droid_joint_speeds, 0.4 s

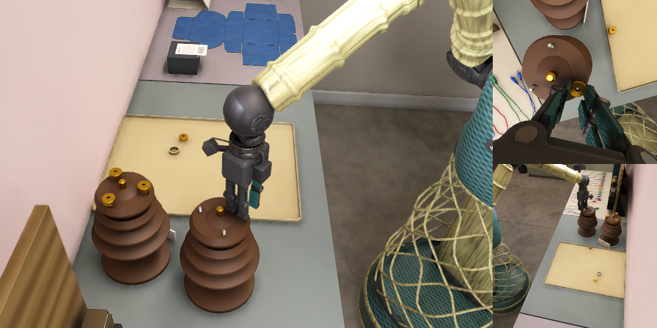R joints 140 -12 -3 81 13 -59 65, 858 -112 1064, 0 0 -100, -91 -41 0, 25. Torso joints 602. Base. Camera 1189 420 1765, -39 -62 -69, -87 49 5

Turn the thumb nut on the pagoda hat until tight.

[0.02, 0.26, 0.31, 0.05, -0.46, 0.06, -1.19, 0.64, 0.000, 0.000, 0.000, 0.000]
